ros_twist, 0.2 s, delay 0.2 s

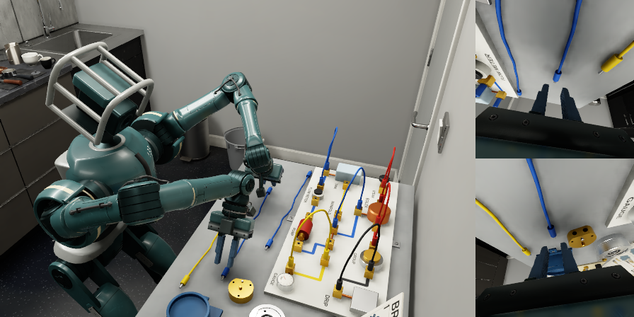R 435 -116 53, -1 -57 -82, 100 -1 0, 24. L 438 261 51, 0 57 -82, -100 0 0, 24. Base. Camera 749 -781 844, -32 78 -54, 93 37 -2

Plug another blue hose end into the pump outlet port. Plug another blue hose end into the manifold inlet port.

right_twist: {linear: {x: 0.003, y: 0.020, z: -0.041}, angular: {x: 0.00, y: 0.00, z: 0.00}}
right_gripper: {position: 0.024}
left_twist: {linear: {x: 0.002, y: 0.001, z: -0.043}, angular: {x: 0.00, y: 0.00, z: 0.00}}
left_gripper: {position: 0.024}
cmd_vel: {linear: {x: 0.000, y: 0.000}, angular: {z: 0.00}}
